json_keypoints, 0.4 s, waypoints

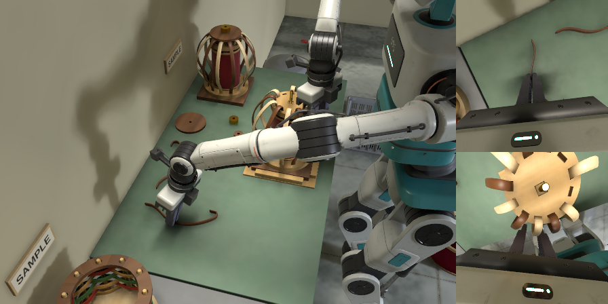R 302 58 156, -6 5 -100, -62 -78 0, 28. L 663 286 16, 24 -9 -97, -38 -93 0, 4. Base. Camera 412 1019 958, 10 -73 -68, -99 -13 -1
{"right": {"points": [308.7, 52.5, 275.3, 316.6, 77.2, 155.7, 286.6, 39.2, 155.7]}, "left": {"points": [634.0, 296.8, 132.2, 658.2, 274.2, 16.2, 667.4, 296.8, 16.3]}, "base": [0.0, 0.0, 0.000]}

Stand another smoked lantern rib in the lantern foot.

{"right": {"points": [306.6, 54.0, 300.0, 314.4, 78.8, 180.4, 284.5, 40.8, 180.4]}, "left": {"points": [620.7, 297.4, 181.9, 644.1, 275.1, 65.9, 654.3, 292.3, 66.4]}, "base": [-0.1, 0.0, 0.000]}
